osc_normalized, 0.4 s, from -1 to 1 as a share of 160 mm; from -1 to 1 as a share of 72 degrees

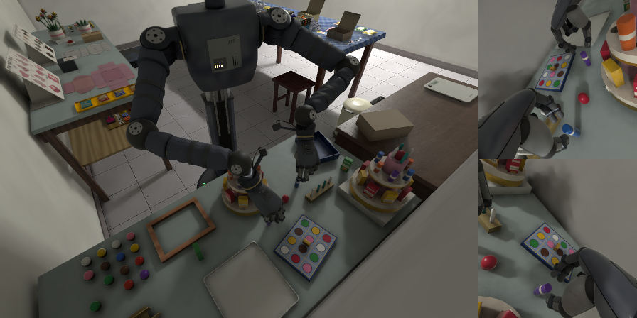R 614 -41 81, 0 0 -100, 85 53 0, 27, tips 14 26 124, 24 67 125, 6 68 125, -10 40 66, -22 39 60. L 506 137 79, 0 0 -100, -95 31 0, 27, tips 15 -26 125, 24 -68 125, 6 -68 125, -10 -40 66, -21 -39 59. Base. Camera 936 -235 740, -66 21 -73, 35 94 -5

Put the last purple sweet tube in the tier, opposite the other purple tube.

[-0.005, 0.004, -0.061, 0.000, 0.000, 0.000, 0.45, 0.000, 0.000, 0.000, 0.000, 0.000, 0.000, 0.000, 0.000, 0.000, 0.000, 0.000, 0.000, 0.000, 0.000, 0.000, 0.000, 0.000, 0.000, 0.000, 0.000, 0.000, 0.45, 0.000, 0.000, 0.000, 0.000, 0.000, 0.000, 0.000, 0.000, 0.000, 0.000, 0.000, 0.000, 0.000, 0.000, 0.000, 0.000, 0.000, 0.000]
